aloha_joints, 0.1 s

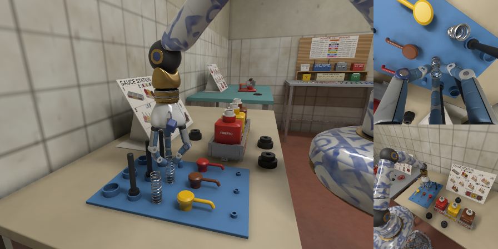R joints -24 46 -20 93 20 44 -5, 559 89 80, 0 0 -100, 100 1 0, 19, tips 0 -18 147, 16 9 147, -15 8 147. Torso joints 568. Base. Camera 346 524 314, 34 -90 -29, -94 -35 -2
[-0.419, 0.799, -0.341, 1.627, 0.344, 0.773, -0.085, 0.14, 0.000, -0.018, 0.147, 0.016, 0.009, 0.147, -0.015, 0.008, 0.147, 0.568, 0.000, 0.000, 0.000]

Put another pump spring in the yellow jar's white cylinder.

[-0.421, 0.793, -0.343, 1.626, 0.342, 0.779, -0.083, 0.03, 0.000, -0.012, 0.144, 0.009, 0.005, 0.144, -0.008, 0.005, 0.143, 0.568, 0.000, 0.000, 0.000]
